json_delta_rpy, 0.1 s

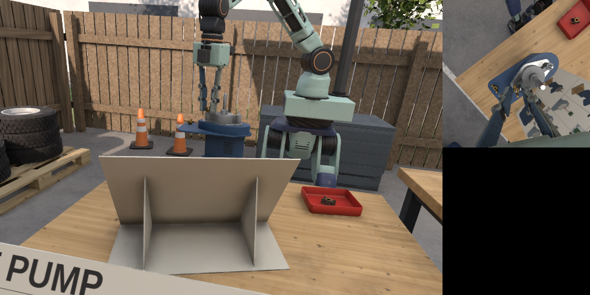R 417 -358 313, 0 0 -100, 34 94 0, 25. Base. Camera 1276 -177 479, -93 -14 -33, -17 98 7

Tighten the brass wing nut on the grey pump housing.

{}
